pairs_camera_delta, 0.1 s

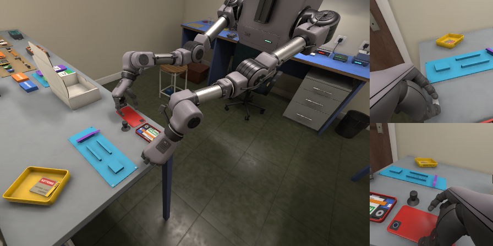R -256 -58 773, 22 87 43, -74 44 -51, 37, tips 15 11 125, 24 82 126, 5 43 74, -11 40 66, -27 38 60. L -132 120 611, -39 47 79, 53 -59 61, 5, tips 15 -29 125, 21 -54 126, 5 -44 68, -11 -40 60, -27 -37 55. Base. Camera 521, 8 -74 -67

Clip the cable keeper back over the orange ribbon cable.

R: position x=+0 y=+0 z=+0 grip=+1 index index_x=+0 index_y=+0 index_z=+0 middle middle_x=+0 middle_y=+0 middle_z=+0 ring ring_x=+0 ring_y=+0 ring_z=+0 little little_x=+0 little_y=+0 little_z=+0 | L: position x=+3 y=-9 z=-5 rotation rx=-0.1 ry=+0.1 rz=+0.0 grip=-5 thumb thumb_x=+2 thumb_y=-21 thumb_z=-6 index index_x=-1 index_y=+20 index_z=-10 middle middle_x=+0 middle_y=+0 middle_z=-3 ring ring_x=+0 ring_y=-1 ring_z=-3 little little_x=+0 little_y=-1 little_z=-2 | base forward=+0 left=+0 turn_left=+0.0
